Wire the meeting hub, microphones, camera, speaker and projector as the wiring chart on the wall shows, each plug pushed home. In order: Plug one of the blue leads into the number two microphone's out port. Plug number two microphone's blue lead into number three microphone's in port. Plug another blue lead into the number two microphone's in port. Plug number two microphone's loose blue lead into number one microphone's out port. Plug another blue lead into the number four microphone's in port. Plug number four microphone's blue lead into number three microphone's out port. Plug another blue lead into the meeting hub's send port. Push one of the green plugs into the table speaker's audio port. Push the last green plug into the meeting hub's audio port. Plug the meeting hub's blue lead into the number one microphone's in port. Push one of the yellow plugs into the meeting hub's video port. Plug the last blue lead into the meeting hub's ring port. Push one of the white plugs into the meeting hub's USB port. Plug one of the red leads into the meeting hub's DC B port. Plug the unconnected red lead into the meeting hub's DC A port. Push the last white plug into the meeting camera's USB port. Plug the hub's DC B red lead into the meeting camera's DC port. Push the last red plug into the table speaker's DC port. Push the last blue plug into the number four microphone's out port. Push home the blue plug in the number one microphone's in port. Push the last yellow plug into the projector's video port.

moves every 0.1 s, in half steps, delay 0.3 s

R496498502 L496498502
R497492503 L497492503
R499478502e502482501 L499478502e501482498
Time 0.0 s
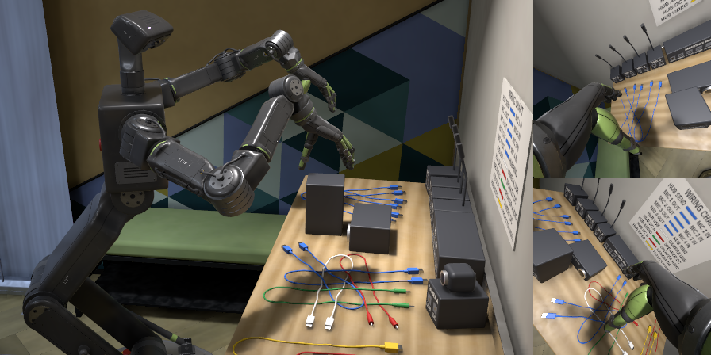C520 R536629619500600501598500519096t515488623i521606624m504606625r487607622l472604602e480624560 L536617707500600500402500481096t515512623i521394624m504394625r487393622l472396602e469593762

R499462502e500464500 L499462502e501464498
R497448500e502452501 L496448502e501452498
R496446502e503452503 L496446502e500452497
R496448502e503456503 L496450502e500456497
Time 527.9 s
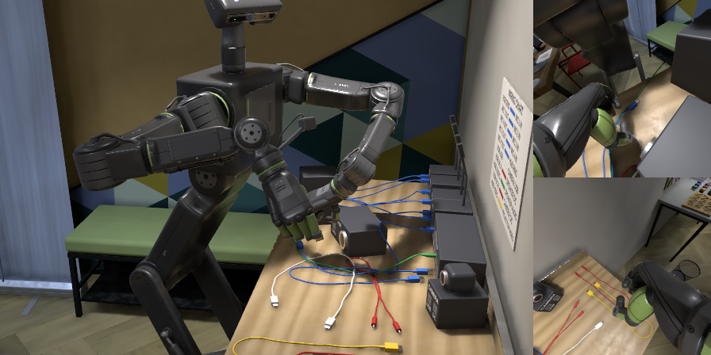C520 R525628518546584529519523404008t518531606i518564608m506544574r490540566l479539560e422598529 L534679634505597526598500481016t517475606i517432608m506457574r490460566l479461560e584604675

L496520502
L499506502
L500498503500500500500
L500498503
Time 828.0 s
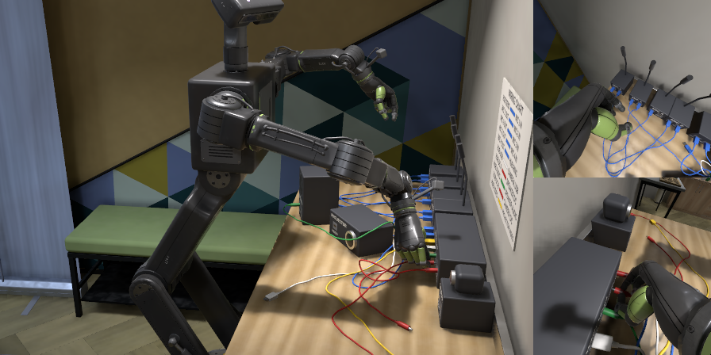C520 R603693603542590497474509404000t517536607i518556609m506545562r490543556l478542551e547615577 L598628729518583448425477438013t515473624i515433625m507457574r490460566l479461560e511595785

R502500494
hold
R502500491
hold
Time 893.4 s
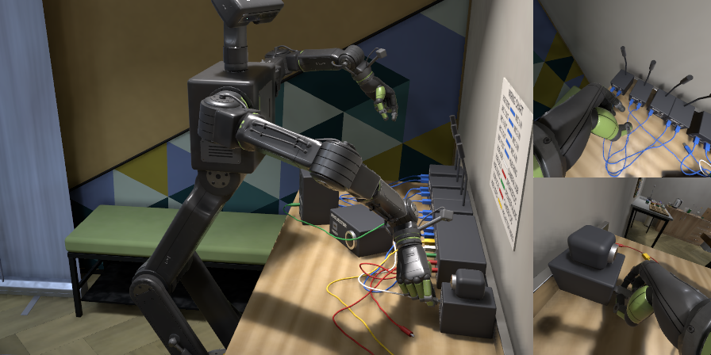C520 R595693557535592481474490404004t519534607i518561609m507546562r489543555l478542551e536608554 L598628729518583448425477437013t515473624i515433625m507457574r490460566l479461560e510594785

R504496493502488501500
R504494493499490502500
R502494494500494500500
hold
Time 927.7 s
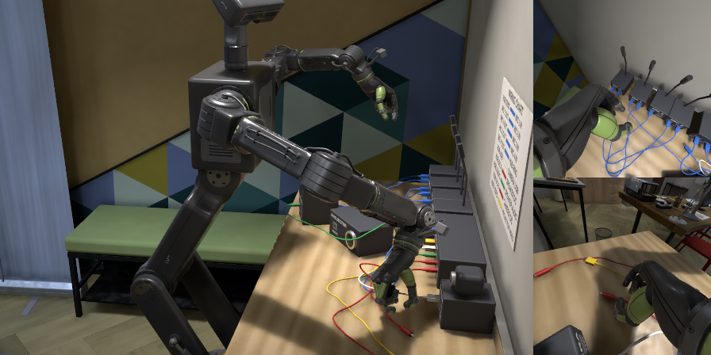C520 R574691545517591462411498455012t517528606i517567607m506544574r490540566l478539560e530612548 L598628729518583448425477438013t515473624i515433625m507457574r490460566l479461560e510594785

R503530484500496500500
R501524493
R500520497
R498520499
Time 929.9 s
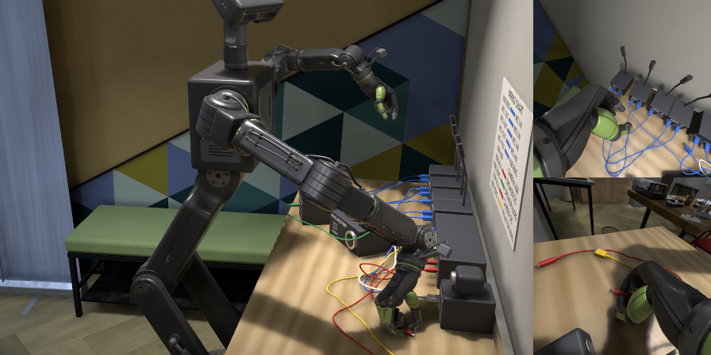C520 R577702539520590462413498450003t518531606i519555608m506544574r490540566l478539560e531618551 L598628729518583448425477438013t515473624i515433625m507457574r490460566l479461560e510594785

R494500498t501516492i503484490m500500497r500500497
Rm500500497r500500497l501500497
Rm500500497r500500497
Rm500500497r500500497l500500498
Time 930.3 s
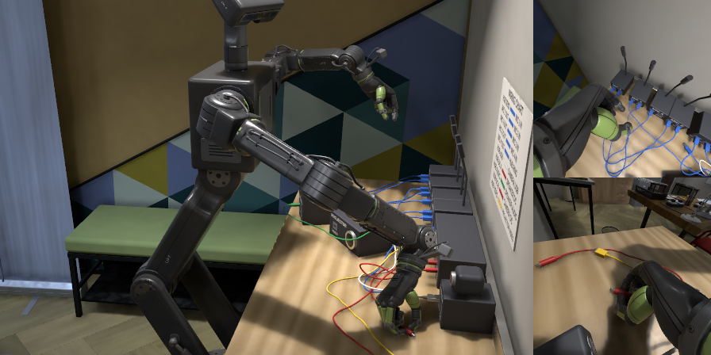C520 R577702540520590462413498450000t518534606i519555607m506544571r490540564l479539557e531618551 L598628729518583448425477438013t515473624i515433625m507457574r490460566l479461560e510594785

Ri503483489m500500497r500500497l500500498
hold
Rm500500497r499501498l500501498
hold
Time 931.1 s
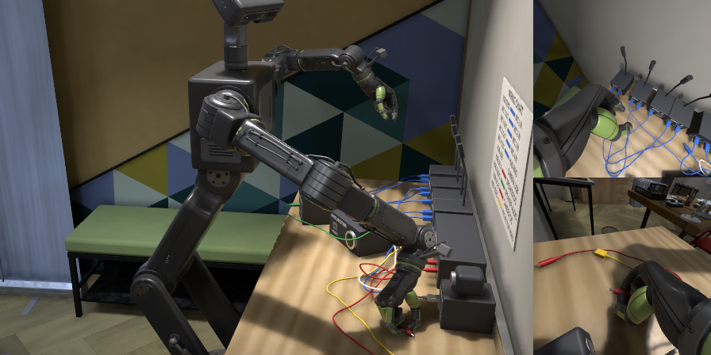C520 R577701539520590462413498450000t518534606i519554608m506544564r490540558l479540552e531618551 L598628729518583448425477438013t515473624i515433625m507457574r490460566l479461560e510594785

R494452513509468489500t501509494i502489493r500501499l500501499
R491462519515456486500t501507496i502491495
R492474522517448486500t501509495i502489494r500502499
R493480523520444486500t501508495i501490494
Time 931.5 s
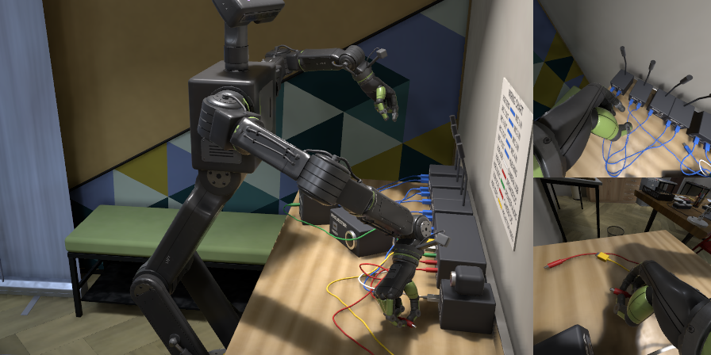C520 R577695540526591467419502442000t518534606i519554608m506545562r490541557l478541551e529613547 L598629729518583448425477438013t515473624i515433625m507457574r490460566l479461560e510594785

R495480524522444487500t500506496i500491495
R496480523520444489500
R499484523522446490500
R503506518519454493500
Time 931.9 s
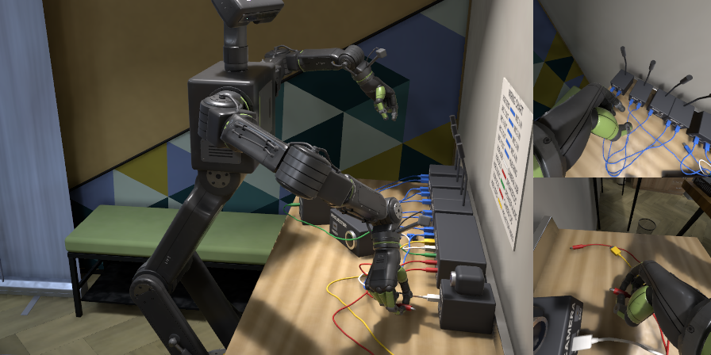C520 R576689546544589493447519417001t518534607i521555609m506545562r490543556l478542551e518605535 L598628729518583448425477438013t515473624i515433625m507457574r490460566l479461560e510594785

R506526511514466496500t500507495i501491494
R507534504507482498500t500507496
R506530500504494498500i501492495
R503516500501498498500
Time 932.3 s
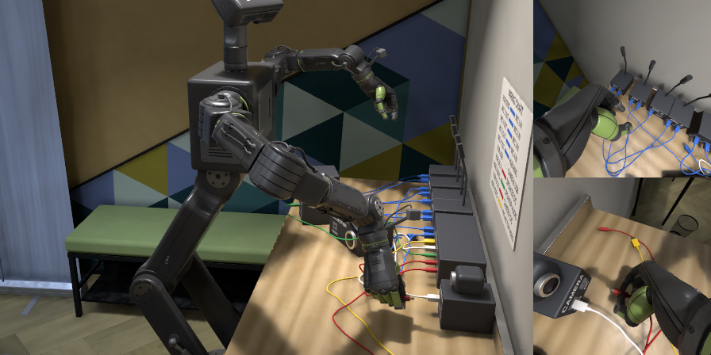C520 R577689552547585522482534408001t518534607i519555609m506545562r490543556l478542551e506602528 L598628729518583448425477438013t515473624i515433625m507457574r490460566l479461560e510594785

hold
hold
hold
hold
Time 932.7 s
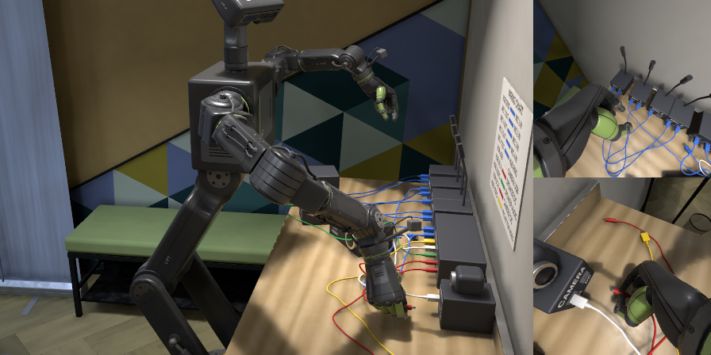C520 R578694552546584527487536408001t518534606i519555609m506545562r490543556l478542551e505604528 L598628729518583448425477437013t515473624i515433625m507457574r490460566l479461560e510594785

hold
R507498498511500499500t501510494i502488493m500500501l500500501
R517498496521502497500t501513492i503486490
R525496493531502495500t502514492i503484490
R528496492538502493500t502515492e487496494
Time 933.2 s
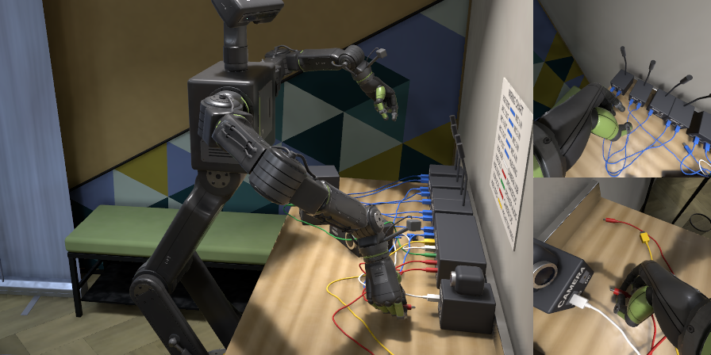C520 R578694552546584527487536408001t518534606i519555609m506545562r490543556l478542551e506604528 L598628729518583448425477437013t515473624i515433625m507457574r490460566l479461560e510594785

R531494492539502492500t502516491i503483489l501500500e493496496
R532494491533502489500t502520488i504481486
R528496492519502493500m500500499l500500499
R522496496t502516490i504484489
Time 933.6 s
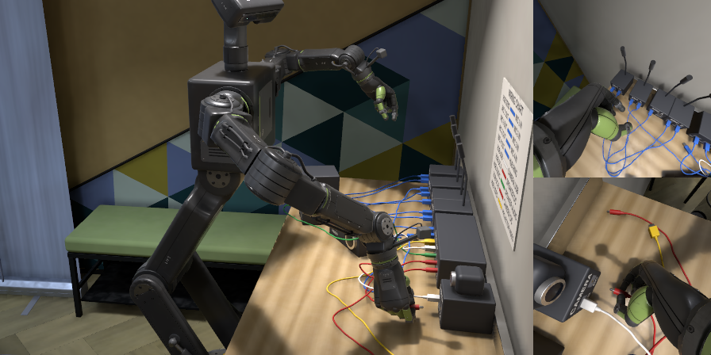C520 R583694552549575543487556418000t518534606i519554609m506545563r490543556l478542551e503604527 L598628729518583448425477438013t515473624i515433625m507457574r490460566l479461560e510594785

R513498498t502515491i503485490
R503498500500500500500
R497498500
hold
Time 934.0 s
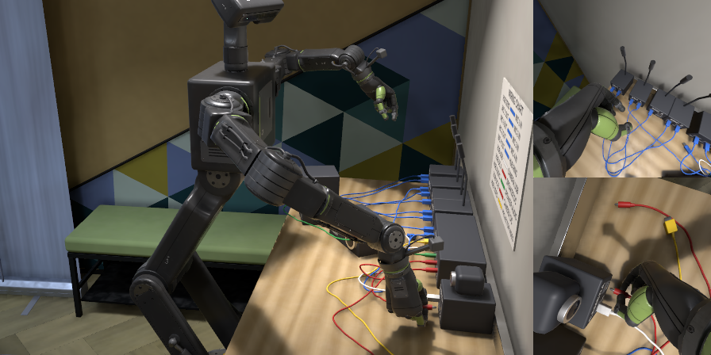C520 R590692551553565554490569428000t518534606i519554609m506545563r490543556l478542551e504604527 L598628728518583448425477437013t515473624i515433625m507457574r490460566l479461560e510594785

hold
hold
hold
R501498498
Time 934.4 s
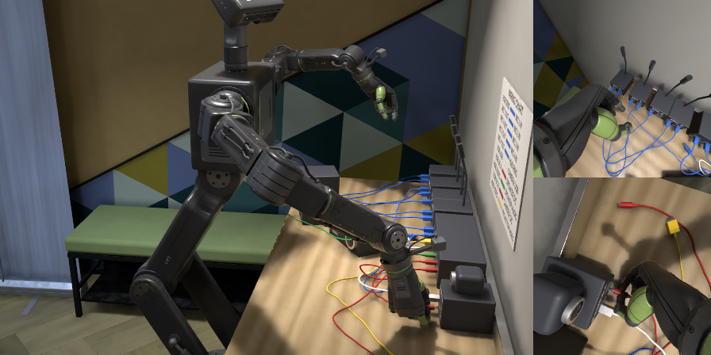C520 R591692551553565554490569428000t518534607i519554609m506545562r490543556l478542550e504605528 L598628729518583448425477438013t515473624i515433625m507457574r490460566l479461560e510594785

R504496498500498500500
R507496498
R507496498
R506498500
R506498500t502517490i503483489
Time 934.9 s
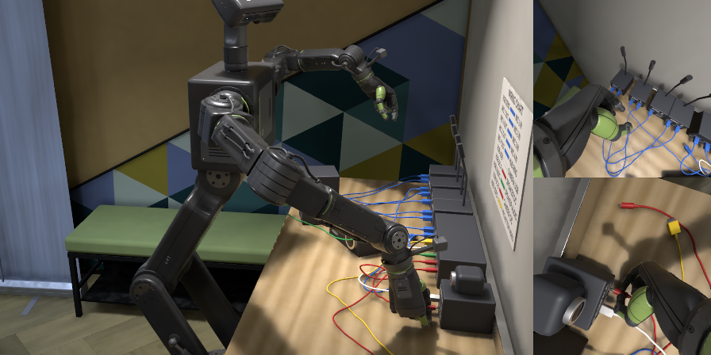C520 R591692551553565555490569428000t518534607i519554609m506545562r490543556l478542550e504605528 L598628729518583448425477437013t515473624i515433625m507457574r490460566l479461560e510594785

R507498501t503520488i504481486
R510498501t504522485i505478483
Rt505525482i506476480
Rt505527480i507474478
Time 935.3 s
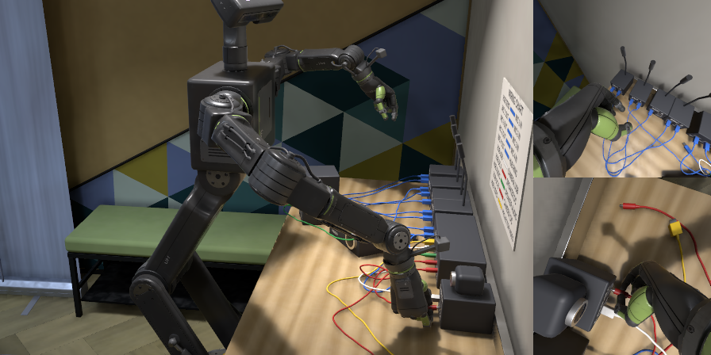C520 R592692551553565555490568428000t517534606i519554609m506545562r490543556l478542550e505605528 L598628729518583448425477438013t515473624i515433625m507457574r490460566l479461560e510594785

Rt505529477i507472475
hold
hold
R504498498492500501500
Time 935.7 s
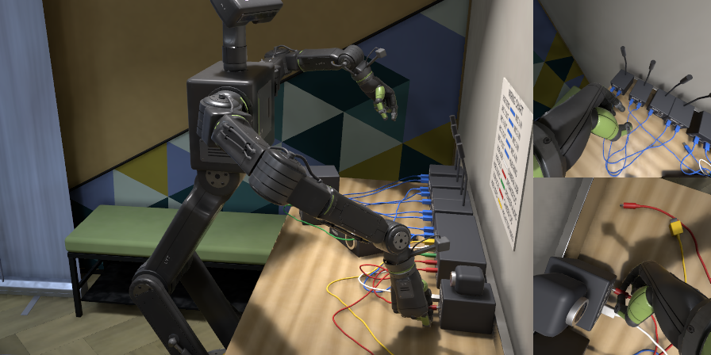C520 R592693551553565554490568428000t517535606i519554609m506545562r490543556l478542550e506605528 L598628729518583448425477438013t515473624i515433625m507457574r490460566l479461560e510594785

R504496498485502503500
R504496501480502504500
R502494501479504503500
R502494501477504502500
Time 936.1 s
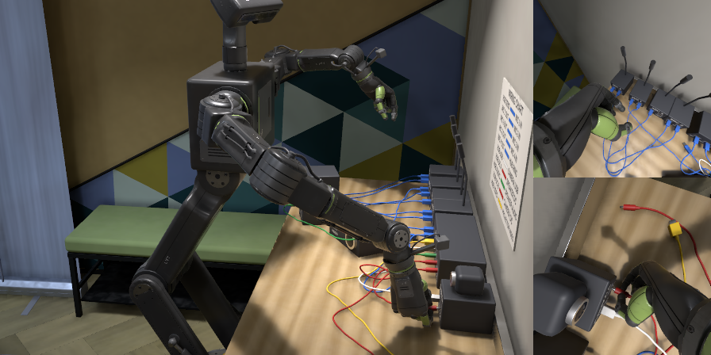C520 R592693551553568552490565425000t517536606i519555609m506545562r490543556l478542550e506605529 L598628729518583448425477437013t515473624i515433625m507457574r490460566l479461560e510594785

R502494501477504502500
R501492498479502503500
R502494501479502503500
R502494501480502501500
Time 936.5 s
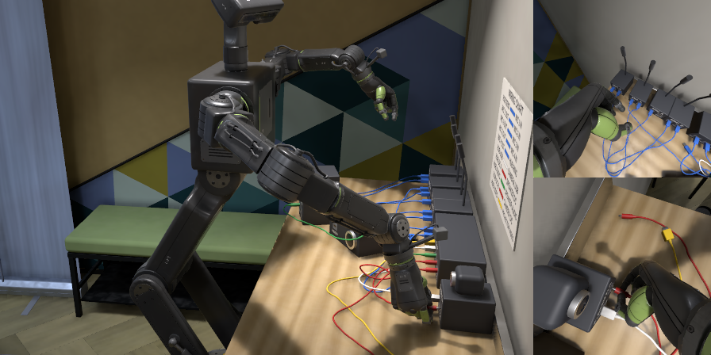C520 R592693551552576539486553416000t518536606i519555609m506545562r490543556l478542550e509604530 L598628729518583448425477437013t515473624i515433625m507457574r490460566l479461560e510594785

R502494501482502503500
R503494500489502501500
hold
R501496498
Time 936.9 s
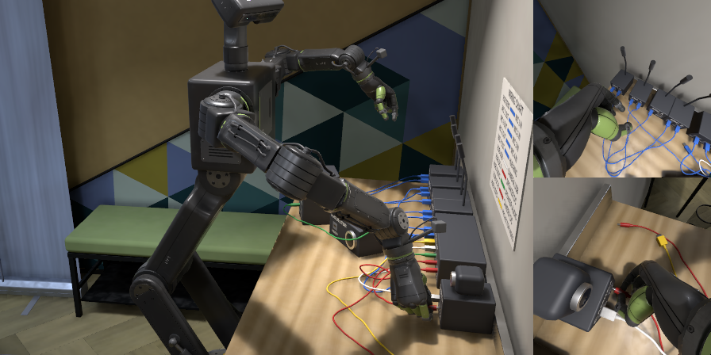C520 R592693550550582527484540410000t518536606i519555609m506545562r490543556l478542550e513604532 L598628729518583448425477437013t515473624i515433625m507457574r490460566l479461560e510594785

hold
hold
R497496500500498503500
R494496500501494508500
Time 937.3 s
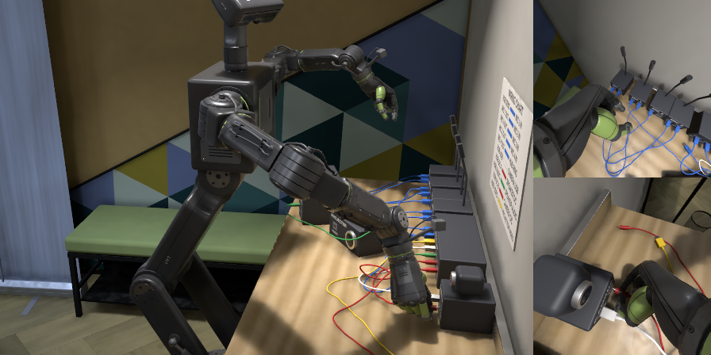C520 R592693550550583524483537409000t518536606i519555609m506545562r490543556l478542550e515604533 L598628729518583448425477438013t515473624i515433625m507457574r490460566l479461560e510594785

R493500499502492513500t504526479i507472475e507490504
R494502500503490515500t503523484i506475480m500501499r499500499
Rt503519487i505478484m500501498r499501498l500501499
Rt502515490i504482487
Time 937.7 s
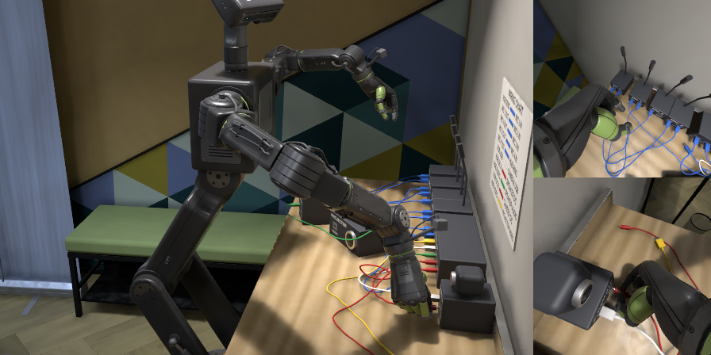C520 R591693551546585526484536408000t518536606i519555609m506545562r490543556l478542550e515604533 L598628729518583448425477437013t515473624i515433625m507457574r490460566l479461560e510594785

Rt502513491i504484489
Rm500500501r500500501l501499501
hold
R498498499
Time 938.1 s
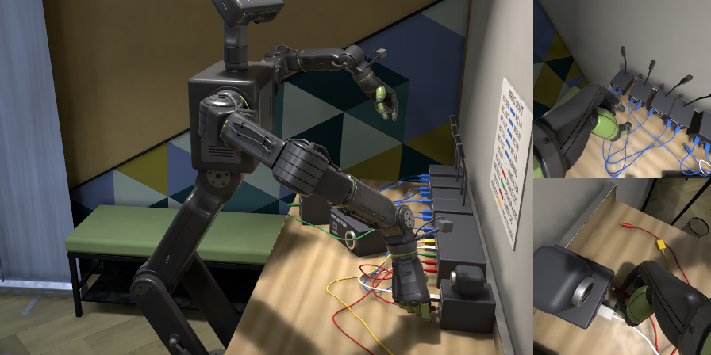C520 R591693551540587528485536408000t519535606i519555609m506546560r489544554l477543550e516602534 L598628729518583448425477437013t515473624i515433625m507457574r490460566l479461560e510594785

hold
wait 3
R500500497500494500500
R501502496500490500500
R501500496
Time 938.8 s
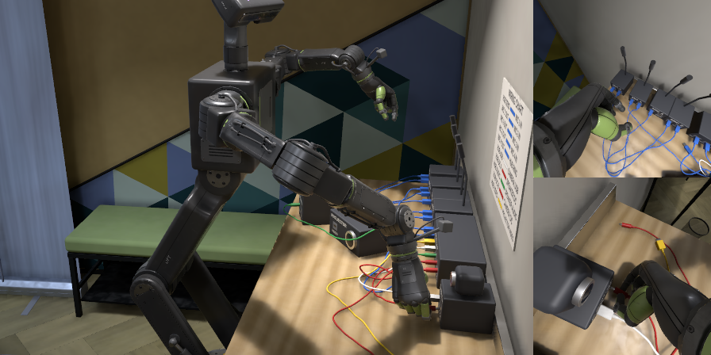C520 R591693551540587528485536408000t519535606i519554609m506546561r490544555l478542551e516602534 L598628729518583448425477437013t515473624i515433625m507457574r490460566l479461560e510594785

R503498497
hold
R503498500500500500500t501516491i504483488m500499501
Rt502519489i505480486
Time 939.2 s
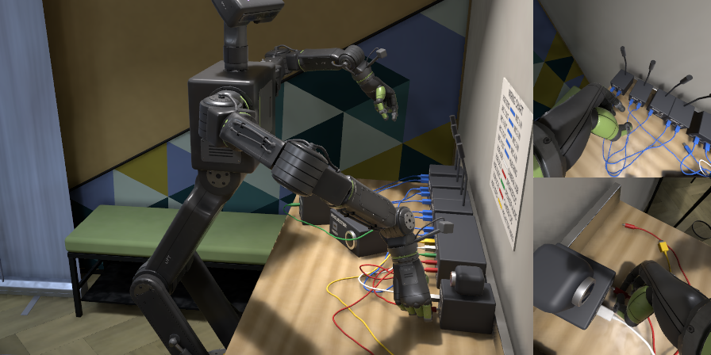C520 R591694550539587530489536407000t519535606i519554609m506546561r490544555l478542551e516602534 L598628729518583448425477437013t515473624i515433625m507457574r490460566l479461560e510594785

Rt502522486i505478483
Rt503524483i506476480
Rt503527481i507474477
Rt504529478i508472474
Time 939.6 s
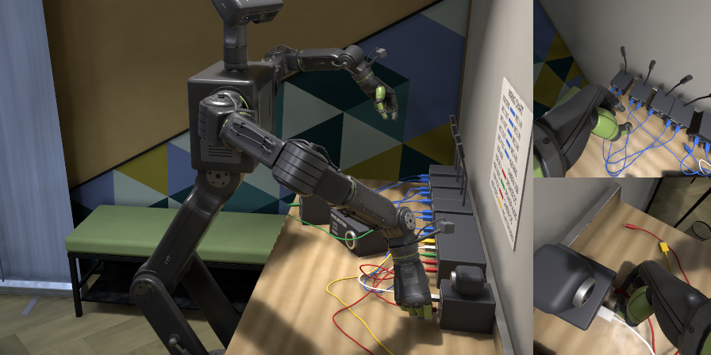C520 R592694550538587530489536407000t519535606i519554609m506545562r490544555l478542551e516603534 L598628729518583448425477438013t515473624i515433625m507457574r490460566l479461560e510594785

hold
hold
hold
R503498500
hold
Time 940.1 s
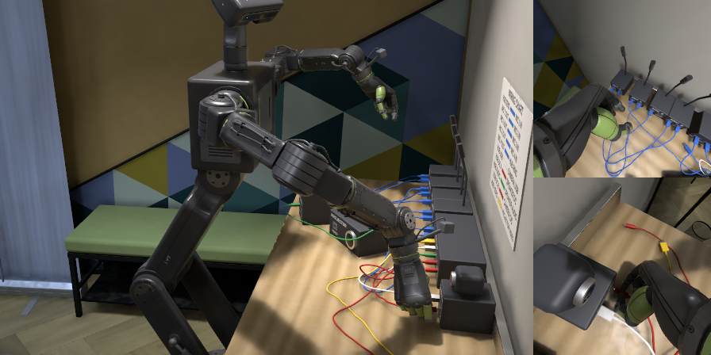C520 R592694550538587530489536407000t519535606i519555609m506545562r490544555l478542551e517603534 L598628729518583448425477438013t515473624i515433625m507457574r490460566l479461560e510594785

R502498501
hold
hold
hold
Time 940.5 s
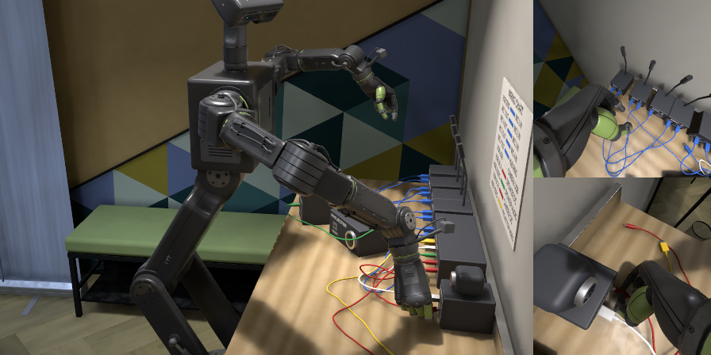C520 R592694550539587530489536407000t519536606i519555609m506545562r490544555l478542551e517603534 L598628729518583448425477438013t515473624i515433625m507457574r490460566l479461560e510594785

R500496500
hold
R501496498
R500496500
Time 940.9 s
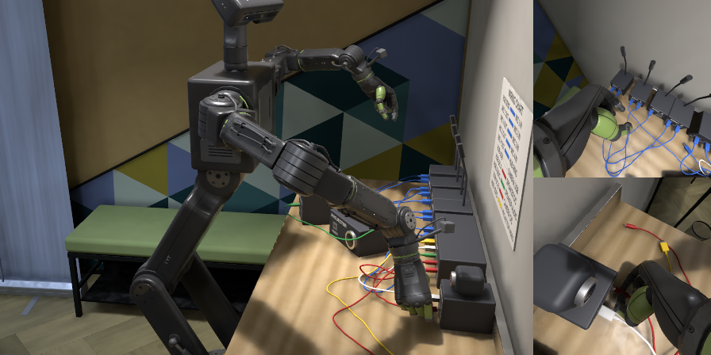C520 R592694550539587530489536407000t519536606i519555609m506545562r490544555l478542551e517603534 L598628729518583448425477438013t515473624i515433625m507457574r490460566l479461560e510594785

hold
hold
R501496498t503526480i507472475
R504496498t504527479i508471473
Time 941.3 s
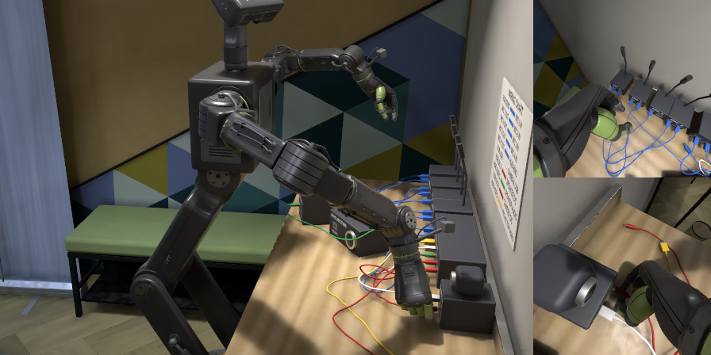C520 R592694550539587530489536407000t519536606i519555609m506545562r490544555l478542551e517602534 L598628729518583448425477437013t515473624i515433625m507457574r490460566l479461560e510594785

hold
R504498498
hold
hold
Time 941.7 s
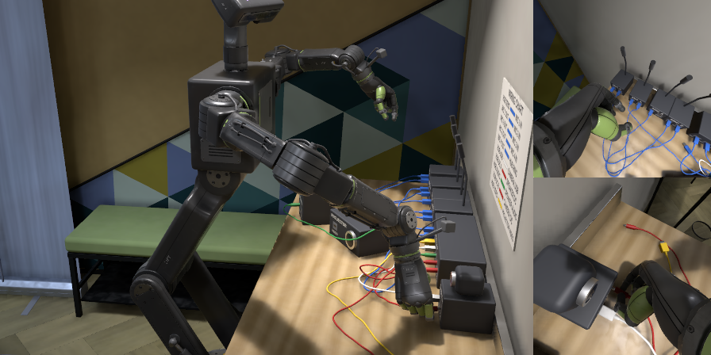C520 R592693550538587530489536407000t519536606i519555609m506545562r490544555l478542551e517602534 L598628729518583448425477438013t515473624i515433625m507457574r490460566l479461560e510594785

hold
R504498498
R505498497500502500500
hold
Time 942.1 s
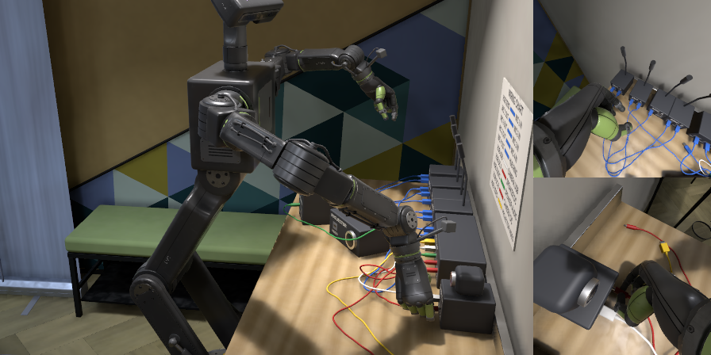C520 R593693550539587530489536407000t519536606i519555609m506545562r490544555l478542551e517603534 L598628729518583448425477438013t515473624i515433625m507457574r490460566l479461560e510594785

R505498497500502500500
hold
hold
R505498497
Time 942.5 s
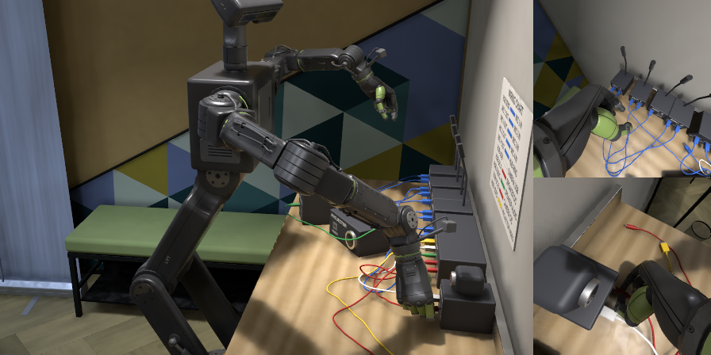C520 R593693550539587529488536407000t518536606i519555609m506545562r490544555l478542551e517603535 L598628729518583448425477438013t515473624i515433625m507457574r490460566l479461560e510594785

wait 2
R505498497500502500500t504529476i508470470
R508496497500504500500t504530476i508469469
hold
R508498497501504498500
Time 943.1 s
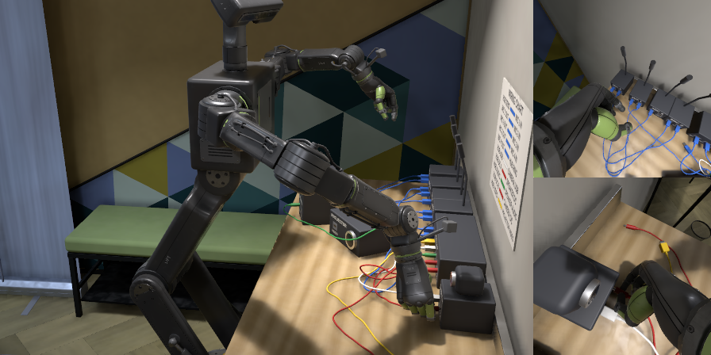C520 R593693550539588529488536407000t518536606i519555609m506545562r490544555l478542551e518603535 L598628729518583448425477438013t515473624i515433625m507457574r490460566l479461560e510594785

R508498497
hold
Ri509468468
hold
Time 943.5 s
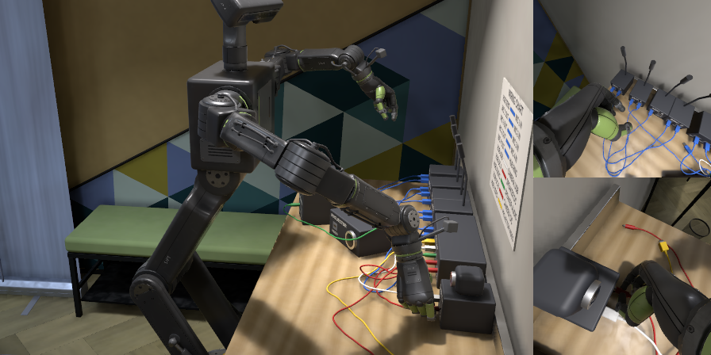C520 R593693550540587528485536408000t517537606i519556609m506545562r490544555l478542551e518603535 L598628729518583448425477438013t515473624i515433625m507457574r490460566l479461560e510594785

hold
R510498495500502500500
hold
R511498494500504500500
R512498495
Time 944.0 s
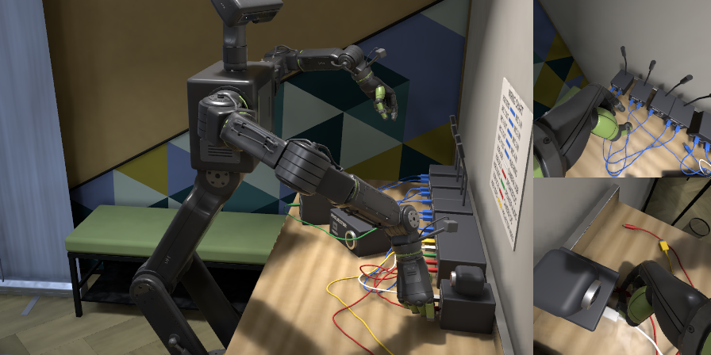C520 R593693551540587528485536408000t517537606i518557609m506545562r490544555l478542551e518603535 L598628729518583448425477438013t515473624i515433625m507457574r490460566l479461560e510594785

hold
hold
hold
hold
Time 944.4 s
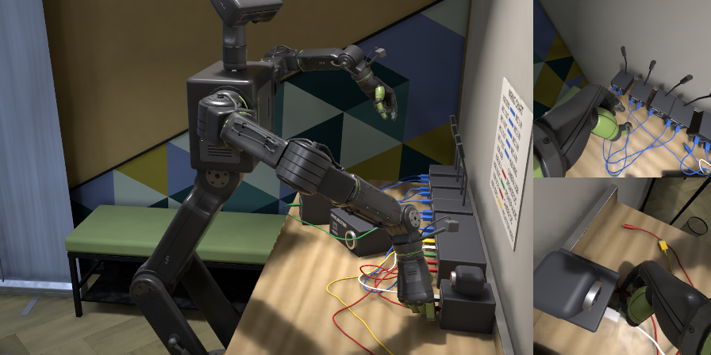C520 R594693550540587527483536408000t516537605i518557608m506545562r490544555l478542551e519603536 L597628729519583448425477438013t515473624i515433625m507457574r490460566l479461560e510594785

hold
R510500495500502500500
R512500495500504500500
R512498495500506500500
R514498496
R514500496501502498500
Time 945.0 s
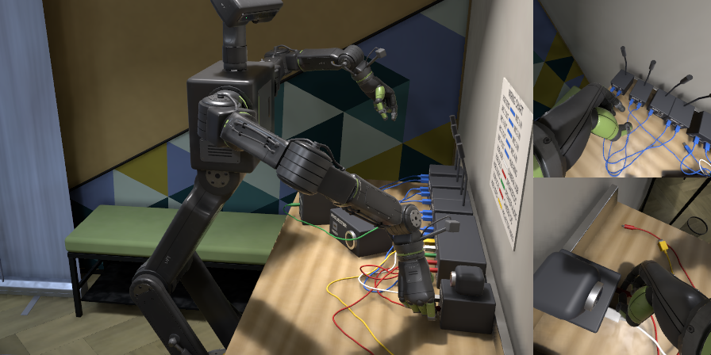C520 R594693550540587527483536408000t516537605i518557608m506545562r490544555l478542551e519603536 L597628729518583448425477438013t515473624i515433625m507457574r490460566l479461560e510594785

R512500495501502498500
Rt508528476i509467471
hold
hold
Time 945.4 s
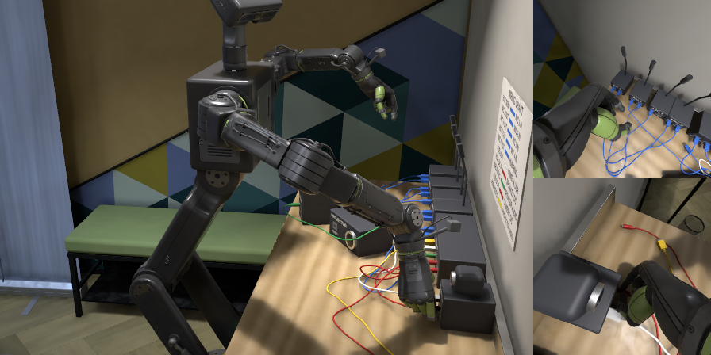C520 R595693551541588526480536409000t515538605i518557608m506545562r490544555l478542551e520603537 L597628729519583448425477438013t515473624i515433625m507457574r490460566l479461560e510594785

R512500495500502500500
R515498495500504500500
R518498494501504498500
R518498494501504498500
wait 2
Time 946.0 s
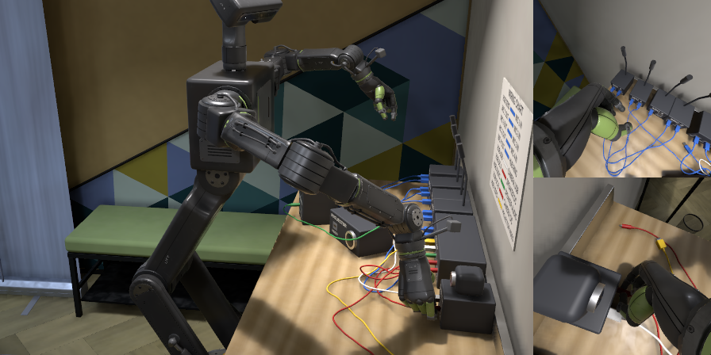C520 R595693551541588525478536409000t515538605i518557608m506545562r490544555l478542551e520603537 L597628729519583448425477438013t515473624i515433625m507457574r490460566l479461560e510594785

hold
R517500493498502499500
R519500493498504499500
hold
R521500491501502498500
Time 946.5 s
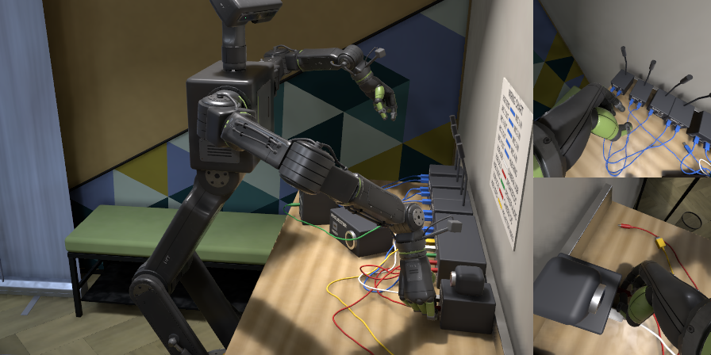C520 R595693551542588524477536410000t515538605i518557608m506545562r490544555l478542551e521604537 L597628729519583448425477438013t515473624i515433625m507457574r490460566l479461560e510594785

R521500491501502498500
hold
hold
R510500495501494498500t507523484i507473480
